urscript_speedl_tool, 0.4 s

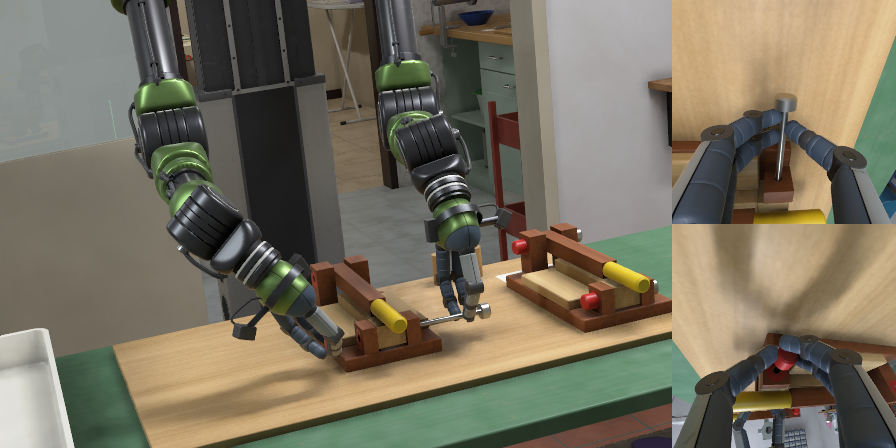R -74 532 1390, 39 85 37, -64 -5 77, 7, tips 0 -14 145, 12 4 144, -12 17 147. L 118 527 1456, 2 99 -10, 29 -10 -95, 3, tips 0 9 145, 12 -11 146, -12 -11 146. Base. Camera 586, -3 26 97, 99 12 0

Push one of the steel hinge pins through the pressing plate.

speedl(in_tool([-0.012, -0.005, 0.007, 0.00, 0.01, 0.01]), a=5) # right
rq_move(255) # right
set_thumb([0.000, 0.000, 0.000]) # right
set_index([0.000, 0.000, 0.000]) # right
set_middle([0.000, -0.004, -0.004]) # right
speedl(in_tool([-0.024, 0.001, 0.000, 0.00, 0.00, 0.00]), a=5) # left
rq_move(255) # left
set_thumb([0.000, 0.004, 0.002]) # left
set_index([0.000, 0.002, -0.003]) # left
set_middle([0.000, 0.003, -0.003]) # left
set_base([0.000, 0.000, 0.000])
